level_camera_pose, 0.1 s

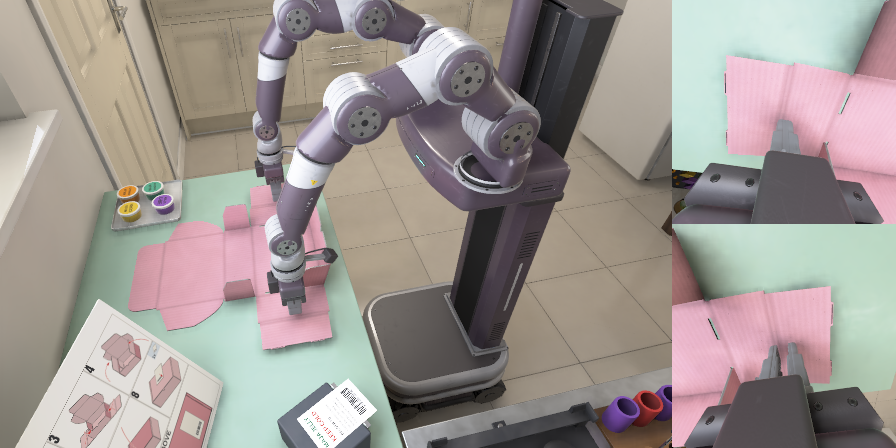R -193 803 994, 0 100 -1, -21 1 98, 14. L -116 803 596, 0 100 0, -19 0 98, 0. Base. Camera 833, -2 68 73, 100 3 0
R452701498500600499479501598014 L471701399500600500481500598000 B500500500

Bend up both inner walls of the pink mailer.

R452701498500600500480500598014
